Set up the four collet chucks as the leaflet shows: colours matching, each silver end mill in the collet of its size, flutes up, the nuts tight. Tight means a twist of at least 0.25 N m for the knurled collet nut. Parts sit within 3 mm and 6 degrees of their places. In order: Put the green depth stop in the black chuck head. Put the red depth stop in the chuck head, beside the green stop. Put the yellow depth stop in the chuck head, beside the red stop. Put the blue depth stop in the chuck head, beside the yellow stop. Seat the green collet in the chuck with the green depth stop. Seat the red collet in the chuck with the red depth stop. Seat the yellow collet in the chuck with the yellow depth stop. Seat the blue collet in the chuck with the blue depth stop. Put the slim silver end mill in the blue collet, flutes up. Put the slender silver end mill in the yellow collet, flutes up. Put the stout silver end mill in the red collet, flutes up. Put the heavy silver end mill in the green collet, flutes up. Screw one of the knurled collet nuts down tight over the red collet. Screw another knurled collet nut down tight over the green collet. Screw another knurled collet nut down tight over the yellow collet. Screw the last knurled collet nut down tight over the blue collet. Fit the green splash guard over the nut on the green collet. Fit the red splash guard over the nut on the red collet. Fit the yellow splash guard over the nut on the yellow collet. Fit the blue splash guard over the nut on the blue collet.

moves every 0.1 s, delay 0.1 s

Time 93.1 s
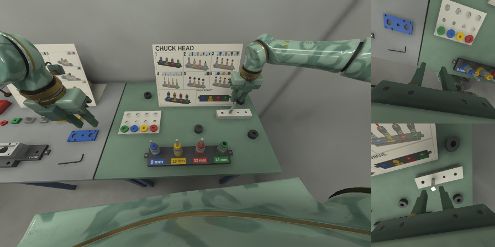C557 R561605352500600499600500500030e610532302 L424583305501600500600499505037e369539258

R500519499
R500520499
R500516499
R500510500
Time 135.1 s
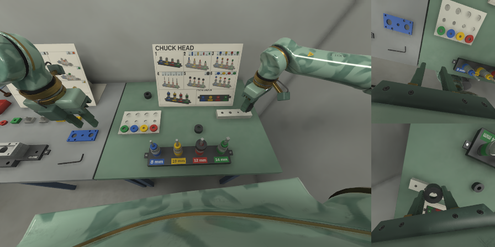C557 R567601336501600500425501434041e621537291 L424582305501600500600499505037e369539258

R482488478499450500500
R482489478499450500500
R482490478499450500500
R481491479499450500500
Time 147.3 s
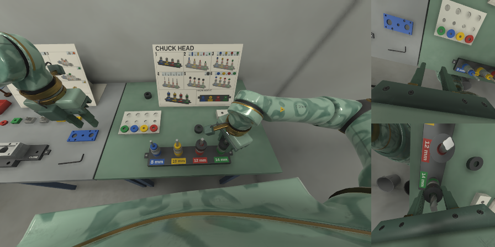C557 R539611299501600499468501595041e611562295 L424583305501600500600499505037e369539258

R500498499500555500500
R501498499500551500500
R501498499500532500500e499505498
hold
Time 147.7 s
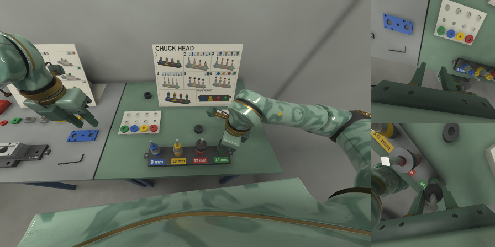C557 R539611299501600500547500588041e610569292 L424583305501600500600499505037e369539258

hold
hold
R500498499500500500510
hold
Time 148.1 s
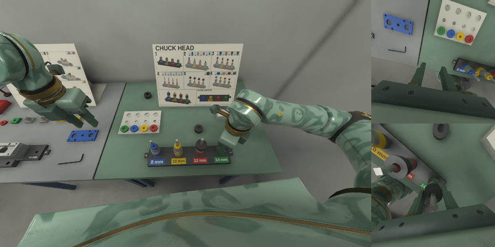C557 R540611299501600500556500583041e610568292 L424582305501600500600499505037e369539258

hold
hold
R500500499500487500500
R500500500500466500500
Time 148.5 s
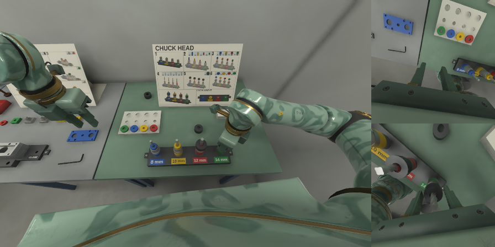C557 R539610298501600500554500584051e609568293 L424582305501600500600499505037e369539258

R500500500500451500500
R500500500500445500500
R501499500500445500500
R501499499500446500500
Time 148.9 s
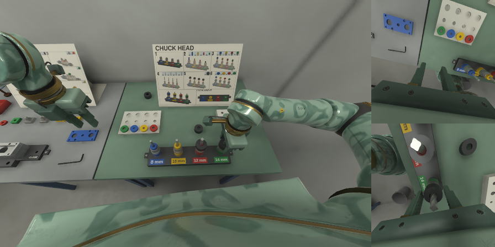C557 R539610299501600500485501599051e610563295 L424582305501600500600499505037e369539258

R500499499500446500500
R500500500500446500500
R500500500500446500500
R500499500500446500500
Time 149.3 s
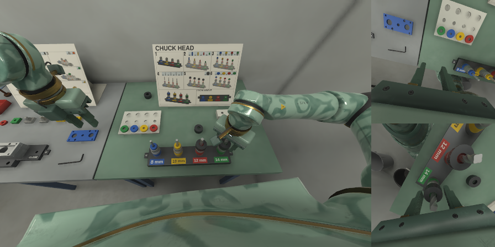C557 R540610298501600499418501557051e611556297 L424582305501600500600499505037e369539258

R500499500500446500500
R500499500500446500500
R500499500500446500500
R500500500500446500500
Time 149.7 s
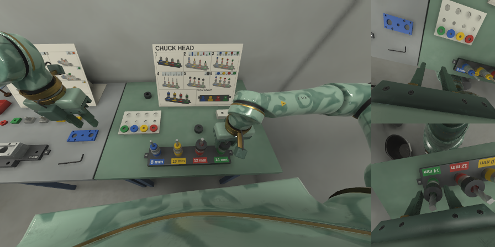C557 R540610299501600500402501480051e611550300 L424582305501600500600499505037e369539258

R500500499500445500500
R500499499500446500500
R500499500500445500500
R500499500500445500500
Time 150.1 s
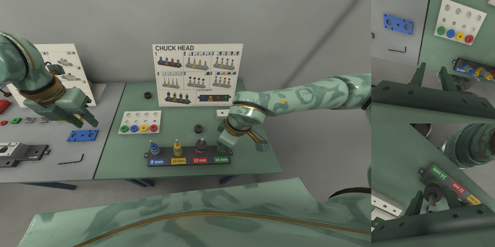C557 R540610298501600500447500415051e610544302 L424582305501600500600499505037e369539258

R500499500500446500500
R500499500500446500500e495483504
R500500500500445500500
R501500500500447499500
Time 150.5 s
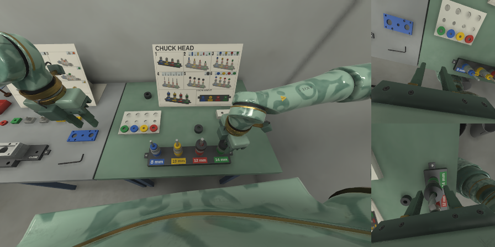C557 R539610299500600500526500404051e609538303 L424583305500600500600500505037e369539258

R500499500500447499500
R500499500499445500500
R500500499499458500500
R500500499500480500500
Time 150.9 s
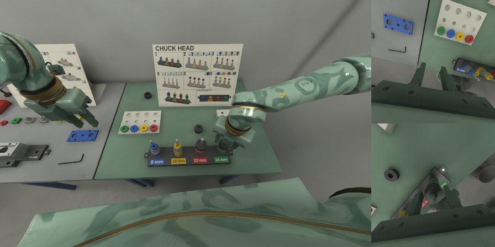C557 R540610299500600499587499451051e607532305 L424583305501600500600499505037e369539258

R500500499
hold
R500500500500500500480
hold
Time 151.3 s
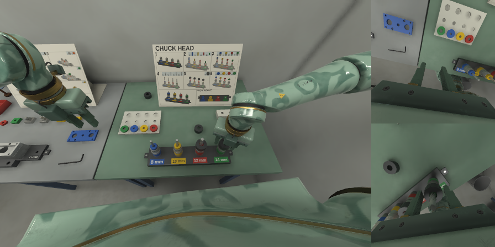C557 R539611298500600499591499460051e606530305 L424583305501600500600499505037e369539258

hold
R500500500
R500500500500504500500
R500500500500523500500
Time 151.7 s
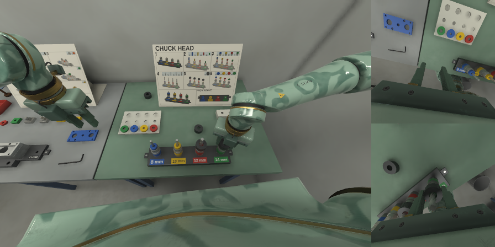C557 R540611299501600499591499459040e606530305 L424583305501600500600499505037e369539258

R500500500500543500500
R500500500500552500500
R500500500500554500500
R500500500500555500500
